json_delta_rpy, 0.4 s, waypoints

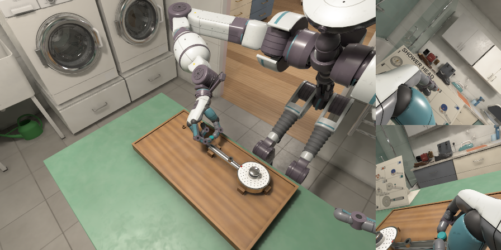R 603 -125 78, 11 76 -65, 99 -12 3, 4, tips 24 39 133, 27 72 135, 9 56 78. L 759 310 276, 49 -85 -19, -87 -49 -7, 119, tips 21 13 152, 30 -130 154, 6 -130 154. Camera 1011 208 701, -46 -52 -71, -72 70 -5

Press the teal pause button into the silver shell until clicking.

{"right": {"position": {"x": 0.1, "y": 61.4, "z": -0.8}, "rotation": {"roll": 0.2, "pitch": -0.1, "yaw": 4.0}, "grip": 0.00, "thumb": {"thumb_x": 1.0, "thumb_y": 4.7, "thumb_z": -1.8}, "index": {"index_x": 0.8, "index_y": -4.8, "index_z": -2.0}, "middle": {"middle_x": 0.0, "middle_y": 0.0, "middle_z": -0.1}}, "left": {"position": {"x": 0.0, "y": 0.1, "z": 0.0}, "rotation": {"roll": 0.0, "pitch": -0.1, "yaw": 0.0}, "thumb": {"thumb_x": -0.1, "thumb_y": 0.0, "thumb_z": 0.0}}}
